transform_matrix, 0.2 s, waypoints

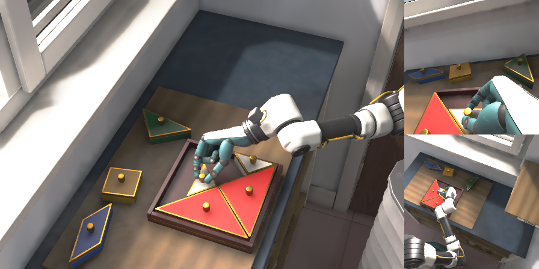R 480 -312 68, 53 52 -68, 69 -73 -2, 3, tips 16 34 124, 16 60 125, 6 45 63, -10 43 56, -22 42 51. Base. Camera 678 507 1084, -16 -67 -72, -97 23 0
matrix: 0.501 0.688 0.526 0.480 0.456 -0.726 0.515 -0.312 0.736 -0.018 -0.677 0.068; gripper: 0.003; thumb: 0.016 0.034 0.124; index: 0.016 0.060 0.125; middle: 0.006 0.045 0.063; ring: -0.010 0.043 0.056; little: -0.022 0.042 0.051
base: 0.000 0.000 0.000

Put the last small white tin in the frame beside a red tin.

matrix: 0.501 0.687 0.526 0.479 0.455 -0.726 0.515 -0.312 0.736 -0.019 -0.677 0.069; thumb: 0.016 0.032 0.124; index: 0.016 0.061 0.125; little: -0.021 0.042 0.051
